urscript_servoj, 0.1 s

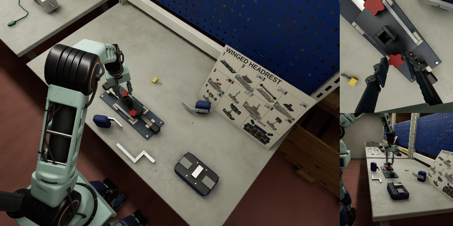R joints -18 43 20 99 -21 40 -15, 466 282 934, 2 2 -100, -90 44 -1, 41. Torso joints 437. Base. Camera 210 -247 1830, 33 30 -90, 68 -73 0
servoj([-0.3071, 0.7487, 0.3569, 1.7310, -0.3700, 0.7034, -0.2561])
rq_move(180)
set_torso([0.437])
set_base([0.000, 0.000, 0.0000])

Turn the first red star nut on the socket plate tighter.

servoj([-0.2915, 0.7532, 0.3826, 1.7321, -0.4058, 0.7085, -0.3570])
rq_move(253)
